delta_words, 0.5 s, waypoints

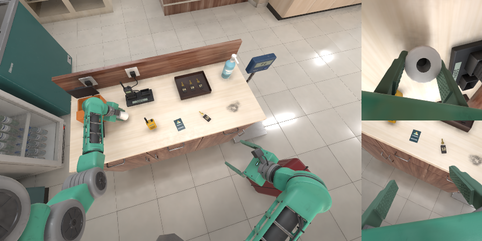R 235 585 86, -39 77 51, 60 -20 77, 104. L -390 828 371, 19 96 22, 13 -24 96, 52. Base. Camera 879, 0 93 38, 100 0 0

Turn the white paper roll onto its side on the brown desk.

R right 0 L right 17 up 2 near 18 tipaway 2 ccw 12 tipright 19 close 9 B500500500
